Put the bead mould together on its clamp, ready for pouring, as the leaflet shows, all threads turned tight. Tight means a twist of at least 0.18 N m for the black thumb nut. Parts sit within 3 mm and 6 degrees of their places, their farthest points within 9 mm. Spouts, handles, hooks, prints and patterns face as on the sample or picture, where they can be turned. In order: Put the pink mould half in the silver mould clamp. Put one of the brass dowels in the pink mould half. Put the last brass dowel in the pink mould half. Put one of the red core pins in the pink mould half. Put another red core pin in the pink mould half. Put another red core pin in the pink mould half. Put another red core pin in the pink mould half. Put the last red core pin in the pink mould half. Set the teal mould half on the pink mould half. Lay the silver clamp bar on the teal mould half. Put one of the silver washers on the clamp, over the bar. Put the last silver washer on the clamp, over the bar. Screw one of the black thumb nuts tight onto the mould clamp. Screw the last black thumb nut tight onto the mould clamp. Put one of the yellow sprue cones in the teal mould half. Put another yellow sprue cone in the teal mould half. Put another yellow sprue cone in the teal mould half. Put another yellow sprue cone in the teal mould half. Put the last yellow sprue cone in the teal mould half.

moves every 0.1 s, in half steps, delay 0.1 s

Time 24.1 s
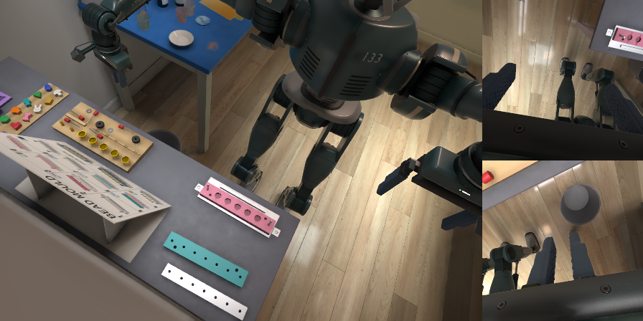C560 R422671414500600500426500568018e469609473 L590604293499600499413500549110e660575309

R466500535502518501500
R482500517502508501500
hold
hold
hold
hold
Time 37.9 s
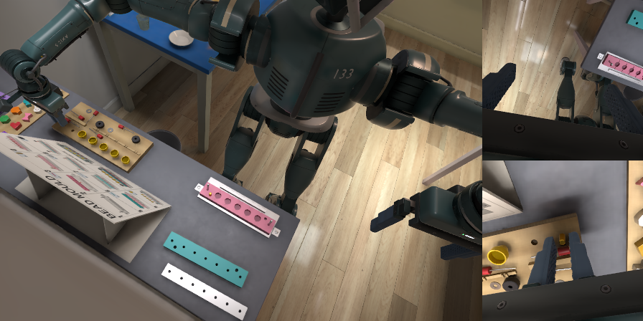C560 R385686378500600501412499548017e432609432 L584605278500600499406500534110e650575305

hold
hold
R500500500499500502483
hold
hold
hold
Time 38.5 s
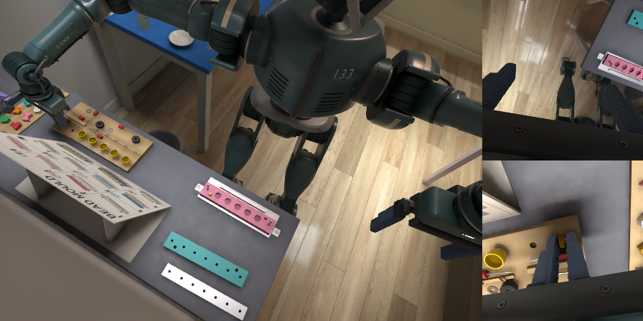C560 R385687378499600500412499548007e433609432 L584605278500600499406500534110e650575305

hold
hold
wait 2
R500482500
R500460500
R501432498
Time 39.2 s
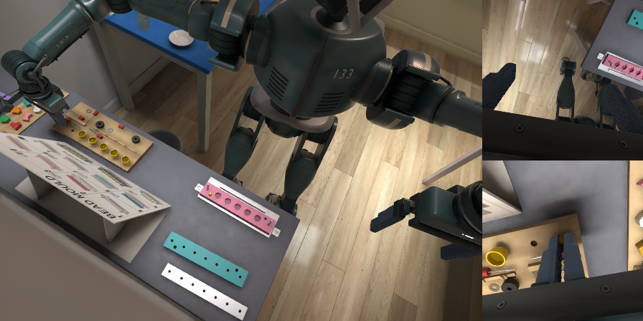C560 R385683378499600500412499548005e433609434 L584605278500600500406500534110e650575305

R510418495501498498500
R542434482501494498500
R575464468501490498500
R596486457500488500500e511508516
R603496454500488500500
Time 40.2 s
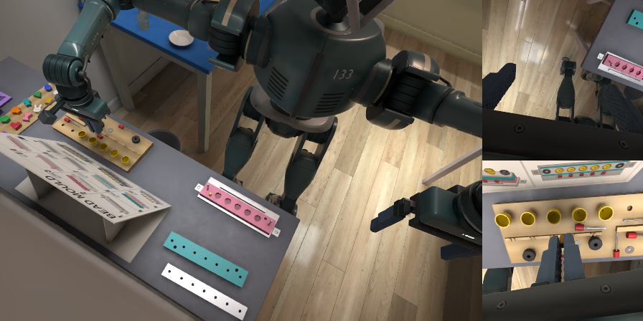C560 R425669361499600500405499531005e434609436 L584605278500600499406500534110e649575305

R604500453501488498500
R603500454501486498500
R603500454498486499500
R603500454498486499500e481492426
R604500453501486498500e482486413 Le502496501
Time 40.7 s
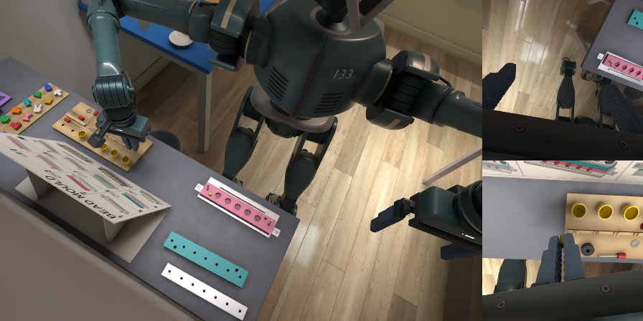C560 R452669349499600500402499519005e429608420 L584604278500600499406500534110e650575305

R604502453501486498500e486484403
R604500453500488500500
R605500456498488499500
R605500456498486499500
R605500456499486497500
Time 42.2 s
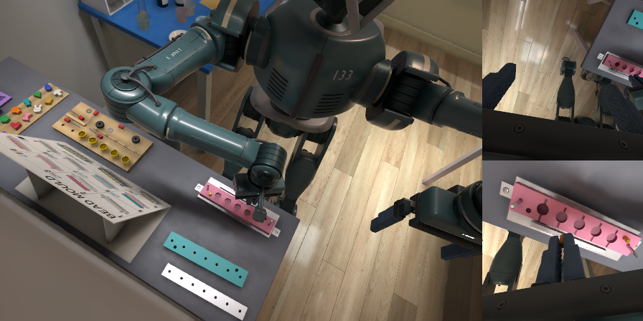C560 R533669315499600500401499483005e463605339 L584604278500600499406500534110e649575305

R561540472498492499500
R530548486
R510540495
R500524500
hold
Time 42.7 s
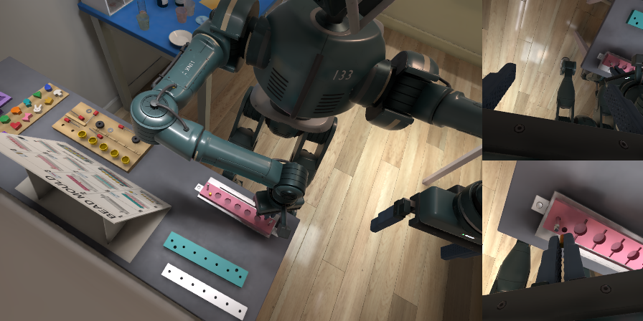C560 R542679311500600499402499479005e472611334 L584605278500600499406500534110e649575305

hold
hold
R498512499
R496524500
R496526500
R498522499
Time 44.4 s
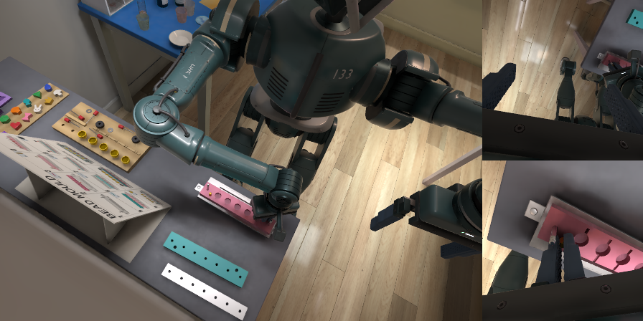C560 R541685311499600499402499480005e472614334 L584605279500600499406500534110e649575305

R500502500502500501512
R500500500
hold
hold
hold
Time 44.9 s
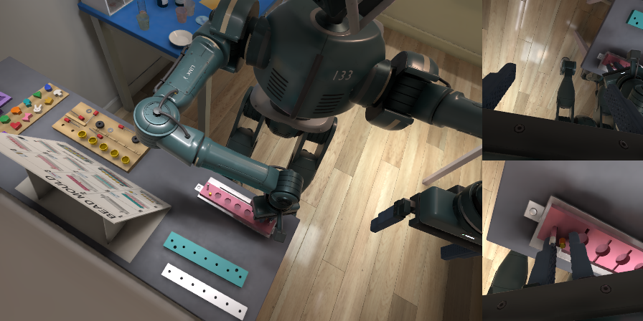C560 R541685311499600500402499480017e472614334 L584604278500600499406500534110e649575305

hold
R500482500
R496462502
R481444511501502498500
R459440523501506498505e454460523
R432458539503510499500e434466541
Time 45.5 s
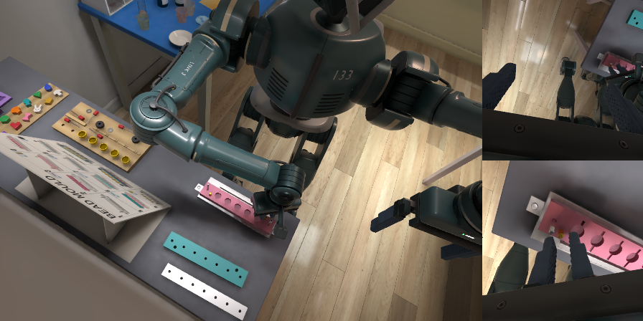C560 R539676312499600500402499481017e467608337 L584605278500600500406500534110e650575305

R413484551502510501500
R404500557503512502500
R402500556504512500500
R404502557504512500500
R404502557504512500500
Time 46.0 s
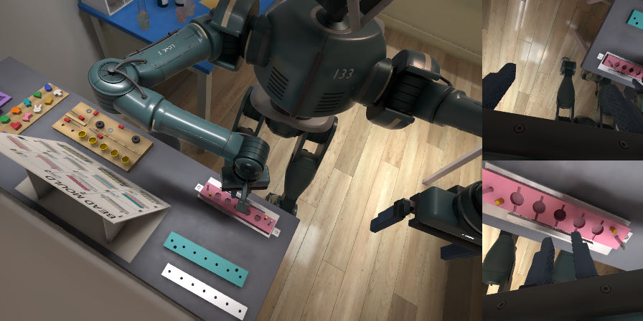C560 R516673326500600502400500491022e445606355 L584605278500600500406500534110e650575305

R402500556503512502500
R402500556503512502500
R401502558503512502500e447494620
R401502558504512500500
R402500556504512500500
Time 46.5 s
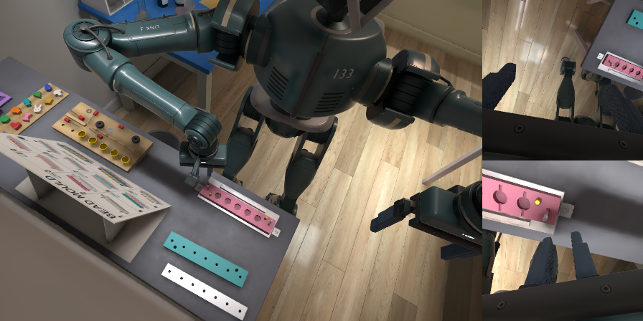C560 R490673340499600505400499502022e430605385 L584605278500600500406500534110e650575305

R403500559504512500500
R403500559504512500500
R403500559504512500500
R402500556503512502500
R402500556503512502500
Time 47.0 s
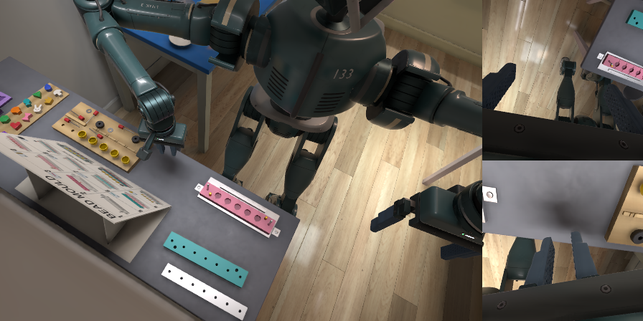C560 R465673355501600508401500513022e429608419 L584604278500600500406500534110e650575305

R403500559503512499500
R404500560503512499500
R403500559504512500500e533512574
R404500557504512500500
R405500555503512499500
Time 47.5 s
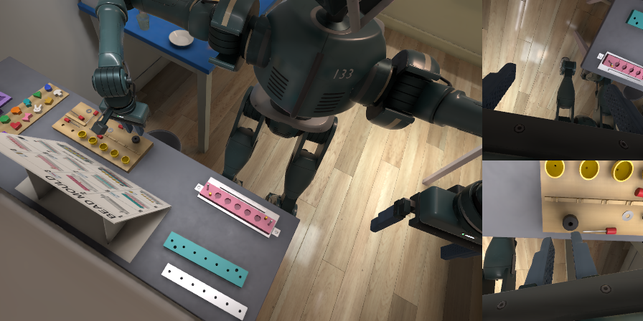C560 R440673370502599511403500523022e436610440 L584605278500600500406500534110e650575305

R406500558503512499500
R404500557503512502500
R405500555503512502500e513506518
R412506553503512499500e506506509
R422514547503510499500e504506505
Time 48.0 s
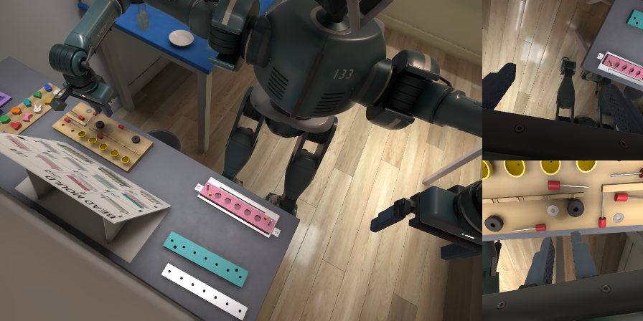C560 R415673384504599513406499534022e440611447 L584604278500600499406500534110e650575305

R449526531502506501500e500500500
R475530513
R493522503
hold
hold
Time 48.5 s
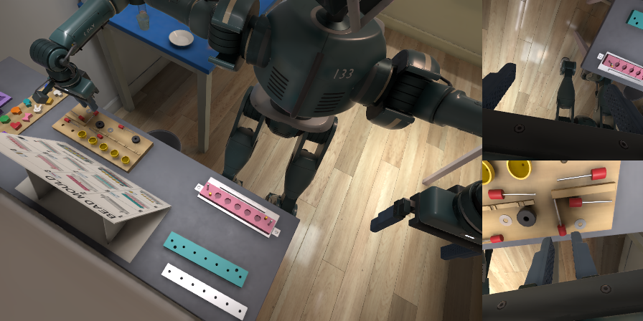C560 R406678390505599514407499537022e440611447 L584605278500600499406500534110e650575305

R501500498500502500500
hold
hold
R502508504
R505520508
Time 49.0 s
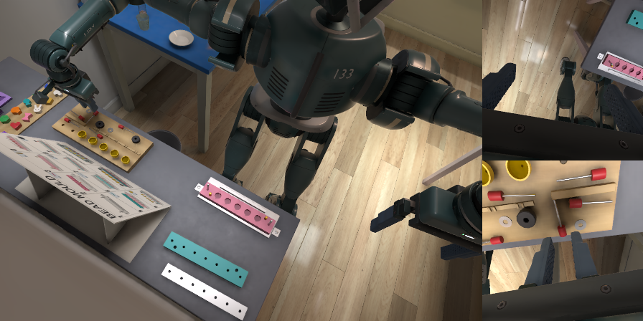C560 R406678390505599514408499538022e440611447 L584605278500600500406500534110e650575305

R503532509
R503538507500502500500
R502534504
R502526501
hold
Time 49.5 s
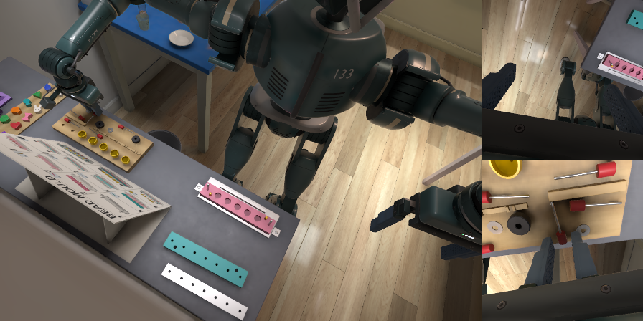C560 R407686392505599514408499539022e440610447 L584605278500600499406500534110e650575305

R500504500
hold
R500500500500500500486
hold
hold
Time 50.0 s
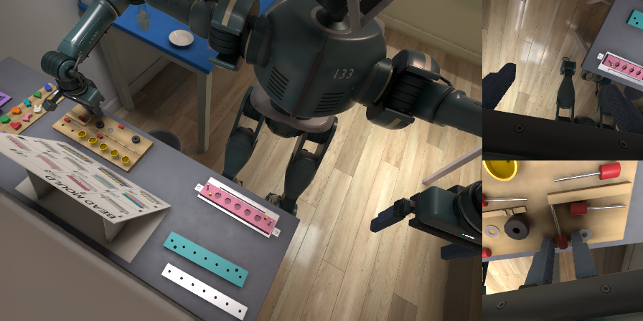C560 R407687392505599514408499539017e440610446 L584605278500600499406500534110e650575305

hold
hold
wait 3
R500482500
R503462499
R510436495e509504513
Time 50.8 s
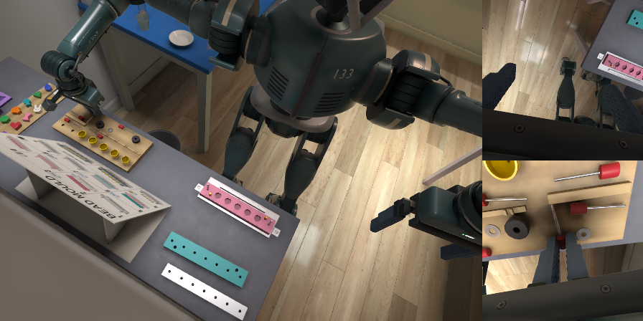C560 R407685391505599513408499539010e440610447 L584605278500600500406500534110e650575305

R526422486e509506513
R556440469e504506505
R582472453e495502492
R597494446501502498500e490498486
R599500445e483496475
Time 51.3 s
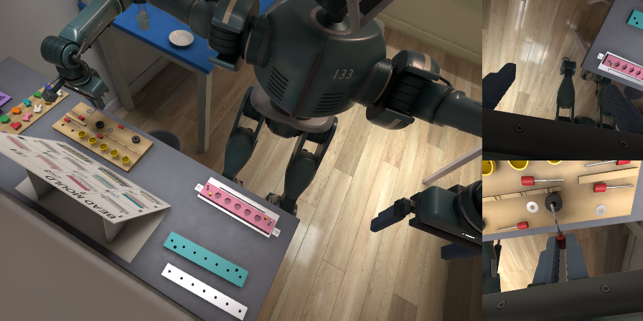C560 R420672384504599513408499539010e441611448 L584604278500600499406500534110e650574305

R601502443500502500500e478494467
R599502442500502500500e474496455
R601500443
R599500442499504497500
R601502443
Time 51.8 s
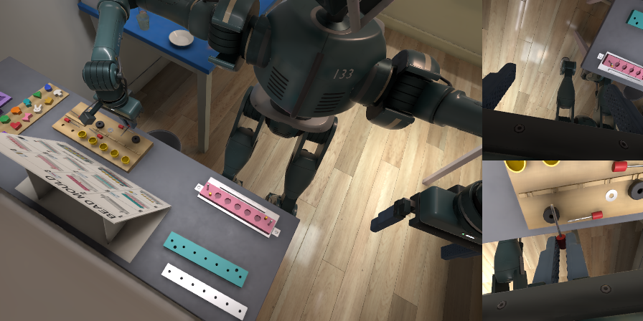C560 R446672370505599514409499541010e434609435 L584604278500600499406500534110e650575305

R599500442
R599500442498502499500
R601500443
R601500443500502500500e488488374
R602500442500504500500e497488365
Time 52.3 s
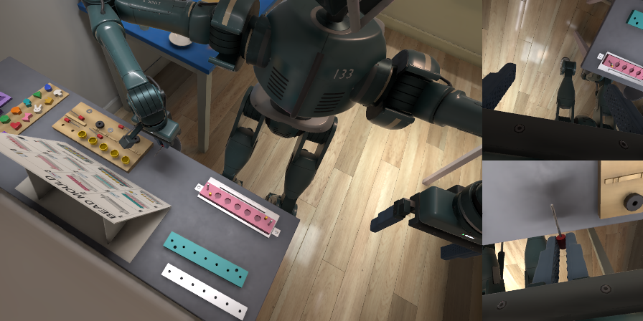C560 R472672356505599513409499542010e427607406 L584605278500600499406500534110e650575305

R601500443e511488364
R601500443e524492366
R601500443498502499500e537496369
R601498443e548494374
R601498443499502497500
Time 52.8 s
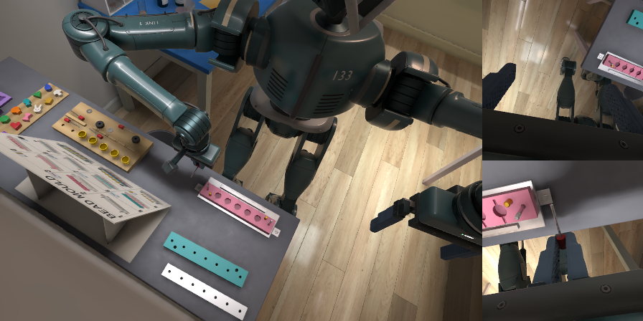C560 R498672341505599513410499544010e435604371 L584604278500600499406500534110e649575305

R601500443
R601500446498504499500
R601500446
R599500445
R597504446501502498500
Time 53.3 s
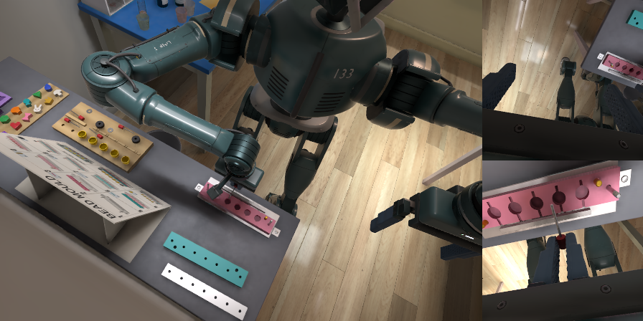C560 R524672327505599512411499546010e454606345 L584605278500600499406500534110e650574305

R579526455
R556550469
R527556484
R509546494
R499524497
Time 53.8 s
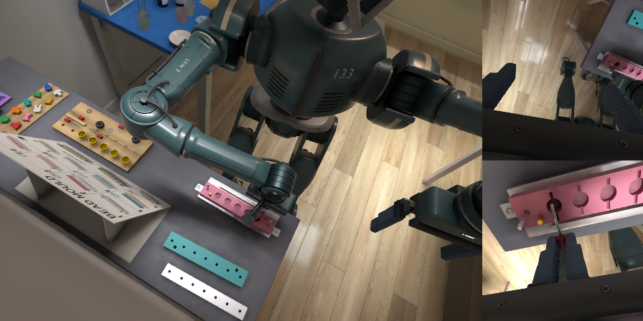C560 R540681318506599513412499547010e467613337 L584605278500600499406500534110e650574305

R498508499
hold
R499500502
R499502502
R500508500
R500516500
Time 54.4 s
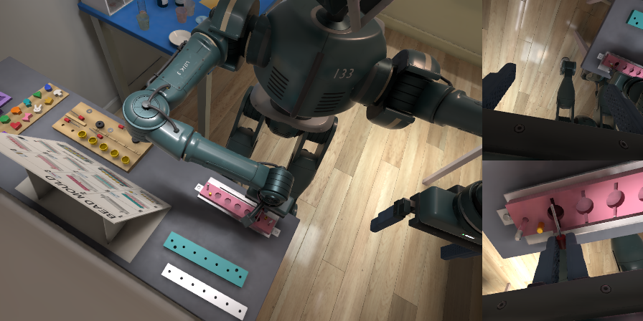C560 R540684318506599512412500547010e467613337 L584605278500600499406500534110e650574305

R500518500499500502500
R498514499
R500508500
hold
R500500500
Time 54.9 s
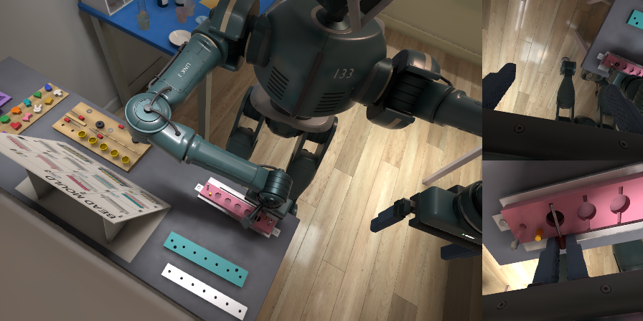C560 R539687318506599512412499547010e468615337 L584605278500600499406500534110e650574305

hold
R500500500500500500509
hold
hold
hold
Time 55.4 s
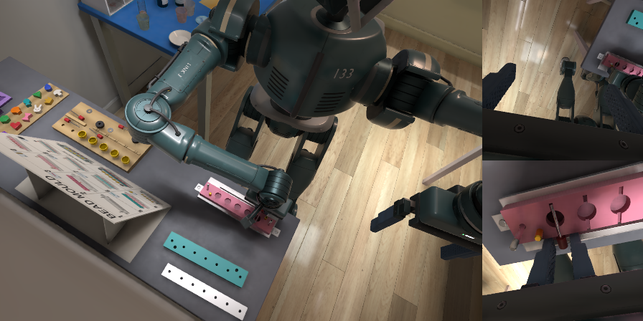C560 R539687318506599512412499547019e468615337 L584605278500600499406500534110e650574305

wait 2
R500482500
R497460501
R487436506e477458509
R469428516500502500506e465452518
R438448529
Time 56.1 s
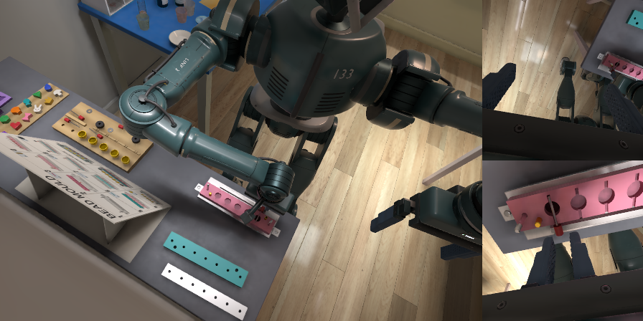C560 R536676320506599512412499548023e464608339 L584605278500600500406500534110e650575305

R412478541497502501500
R398498548
R398500548498502503500
R398500548
R395500549498500503500
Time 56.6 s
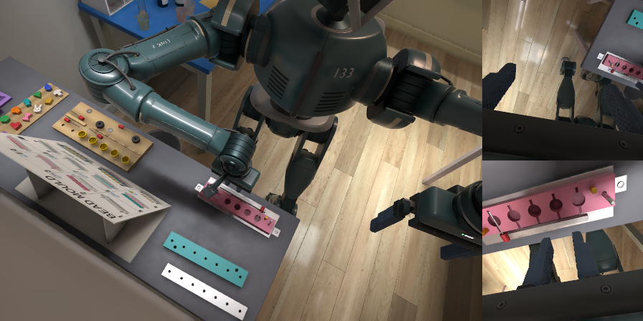C560 R512673331505599510413499549025e442605358 L584605278500600500406500534110e650574305

R395502549
R397502550499502502500
R398500548498502503500e456496624
R397500550498502503500e466494630
R397500550499502502500e479504632
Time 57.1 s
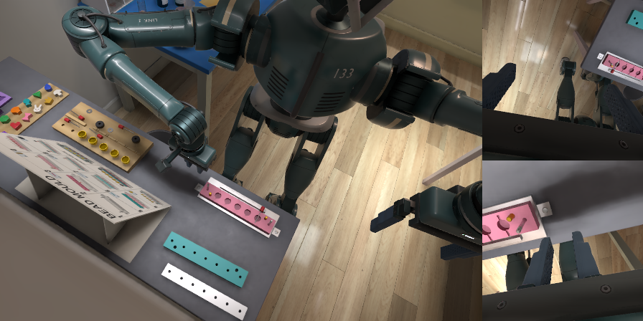C560 R485673344504600507413500550025e428605391 L584605278500600500406500534110e650575305

R397500550499502502500
R397502550498502503500
R395500549498502503500
R397500550498502503500
R397500550
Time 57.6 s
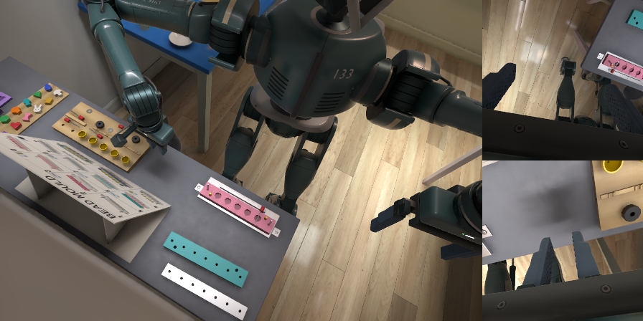C560 R458673357503600505414500552025e430608423 L584604278500600500406500534110e650575305

R398500548499502502500
R397500550499502502500
R398500551498502503500e532512565
R398500551e528514553
R399500549498502503500e523510541
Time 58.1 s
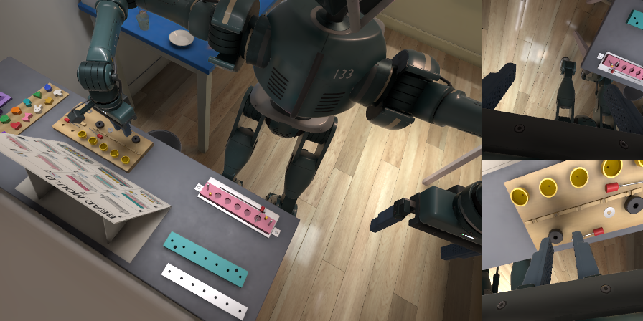C560 R431673369501600503415499553025e437611442 L584605278500600500406500534110e650575305

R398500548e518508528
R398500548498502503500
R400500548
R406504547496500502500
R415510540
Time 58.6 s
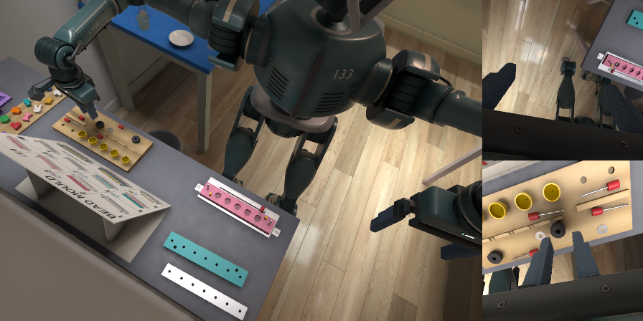C560 R405673382500600501416500554025e440611447 L584605278500600499406500534110e650575305

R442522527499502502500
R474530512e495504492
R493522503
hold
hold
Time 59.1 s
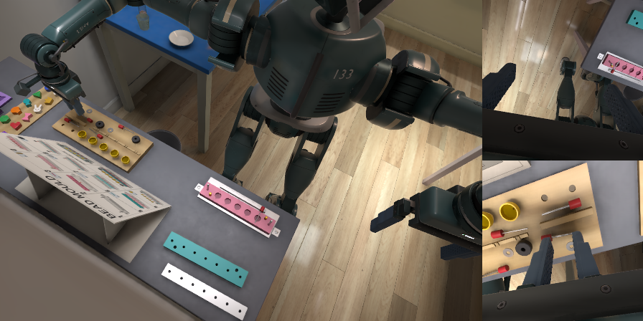C560 R397678385500600501416499555025e440612446 L584605278500600500406500534110e650575305

hold
R500500500
hold
R503500499500510500500
R504500498500522500500
R507500497500538500500
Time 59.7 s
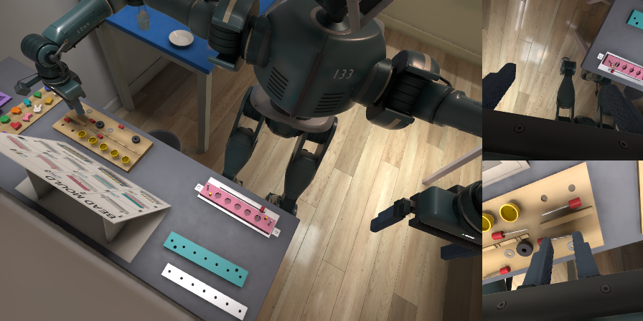C560 R398678385500600501421499561025e440612446 L584605278500600499406500534110e650575305

R509500497500550500500
R511500498500560500500
R513500499500564500500e504506505
R514500497500566500500e504508505
R512502496500566500500e504506505
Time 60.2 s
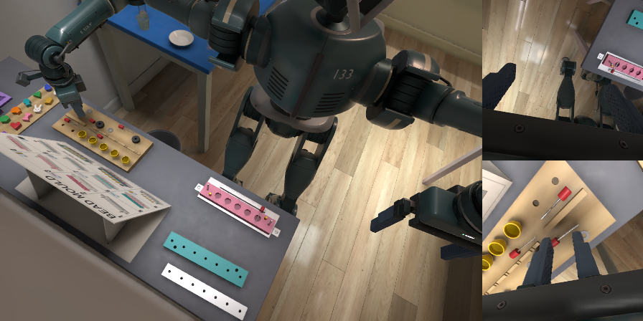C560 R401678385500600501462499592025e440612447 L584605278500600499406500534110e650575305

R512502496500566500500
R511500498500566500500
R513500499500566500500
R514500497500566500500
R512502496500562500500e504508505
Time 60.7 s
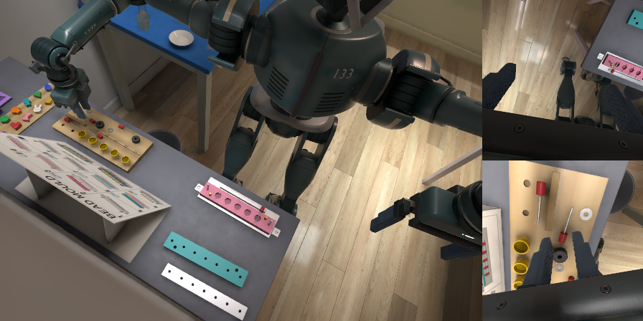C560 R404678384500600501520499598025e441612448 L584605278500600499406500534110e650575305

R509502497500556500500e504510505
R508500498500542500500e502502504
R504500500500528500500
R503500499500514500500
hold
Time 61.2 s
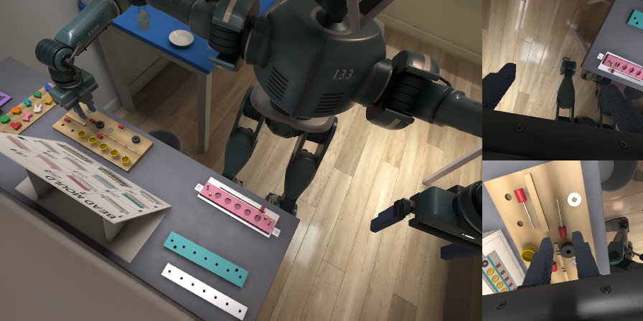C560 R406678383499600501551500586025e441613449 L584605278500600500406500534110e650575305

hold
hold
R506510499500496500500
R510520495500492500500
R512532493500490500500
R510540495500490500500
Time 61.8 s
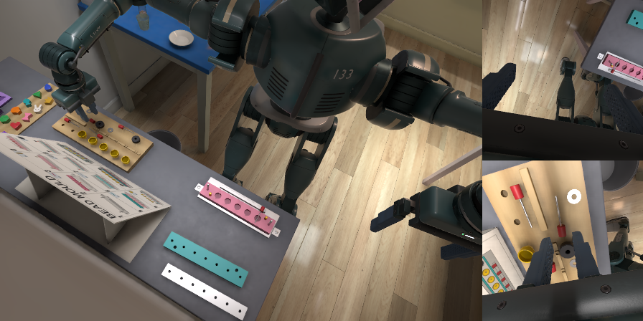C560 R407682383500600501548499588025e441612448 L584605278500600499406500534110e649575305

R507536497
R504526498
R500514500
hold
hold
